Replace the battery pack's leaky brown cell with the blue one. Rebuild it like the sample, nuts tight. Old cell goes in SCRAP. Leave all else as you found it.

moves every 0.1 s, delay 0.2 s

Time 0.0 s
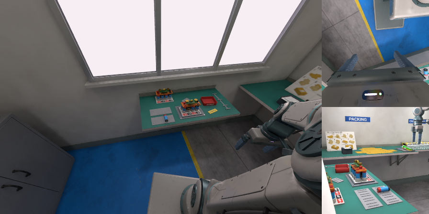C544 R602620307500600500401499512110e545521255 E507544

hold
B500500497
B500500490
B500500480
B500500469
B500500459
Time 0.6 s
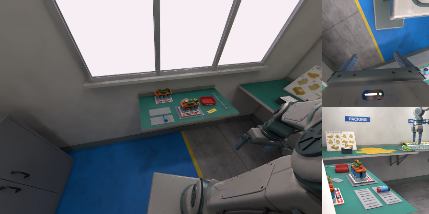C544 R602620307500600500401500511110e545521255 E507544

B500500450
R501500499 B500500442
B500500435
B500500429
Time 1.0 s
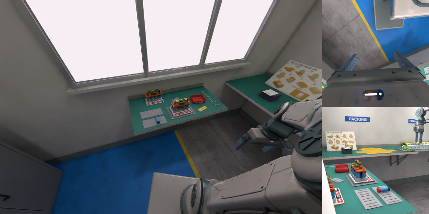C544 R602620307500600500401500511110e545521255 E507544

B500500423
B500500419
B500500416
B500500415
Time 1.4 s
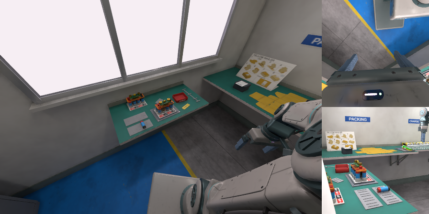C544 R602620307500600500401499512110e545521255 E507544

B500500414
B500500414
B500500416
B500500420
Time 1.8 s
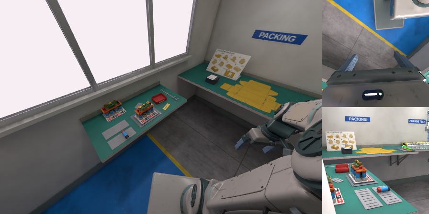C544 R602620307499600500401499512110e545521255 E507544

B500500425
B500500431
B500500437
B500500445
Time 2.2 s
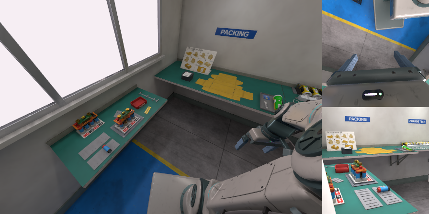C544 R602620307499600500401499512110e545521255 E507544

B500500454
B500500464
B500500473
B500500483
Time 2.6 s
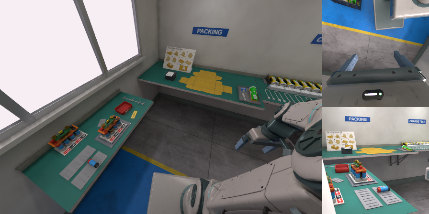C544 R602620307499600500401499512110e545521255 E507544

R499500501
B506500507
B516500522
B528501539
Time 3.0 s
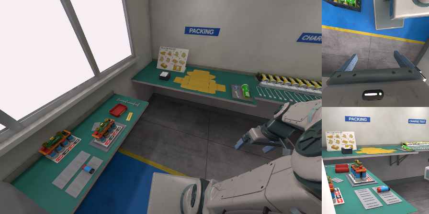C543 R602620308499600500401499512110e545521256 E507544

B538502553
R499500501 B546503564
B552503570
B555504574
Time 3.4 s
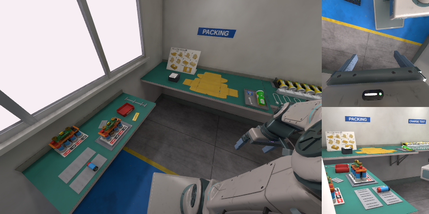C543 R602620308499600500401499512110e545521256 E507544

R500500501 B557504575
B555504574
B551503567
B544503559
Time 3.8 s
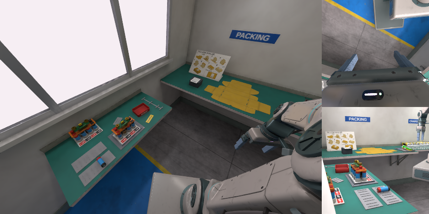C544 R602620308499600500401499511110e545521255 E507544

B535502547
B525501533
B514501516
R501500498
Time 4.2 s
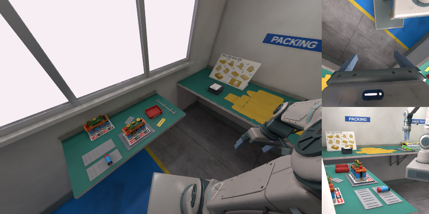C544 R602620308500600500401500511110e545521255 E507544

hold
hold
hold
hold
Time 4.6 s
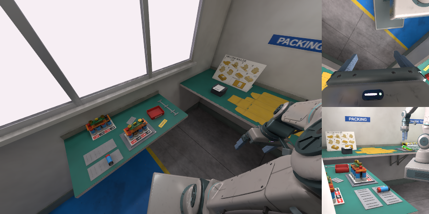C543 R602620308500600500401500512110e545521256 E507544

B500500500 E509502
E532508
E563515
E586521
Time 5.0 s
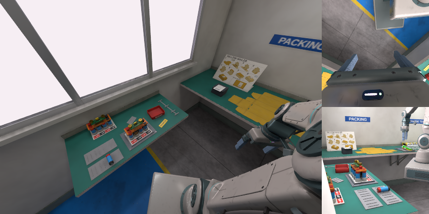C544 R605620304500600500401499515110e546521254 E509544

E590522
E570517
hold
hold
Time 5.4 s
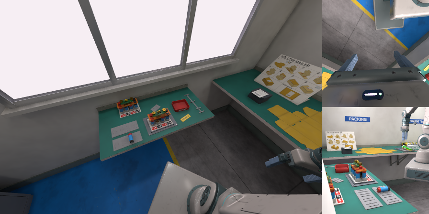C549 R623619266500600500412499547110e551519239 E529549

hold
hold
hold
hold
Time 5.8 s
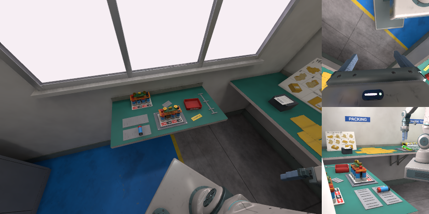C550 R625618258500600500415500553110e551519236 E532550

R499499501500500500460
R493497508500503500460
R485496518500506500460
R476496529500509500461
R471498536500512500500
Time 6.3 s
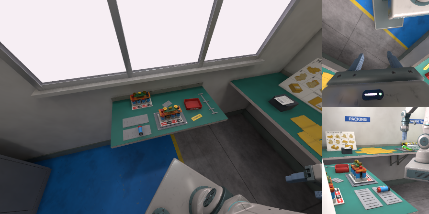C550 R622618262500600500417500556055e549519234 E532550

R467500540500514500500
R466502542500516500500
R465502542501517501500
R466503542501518501500
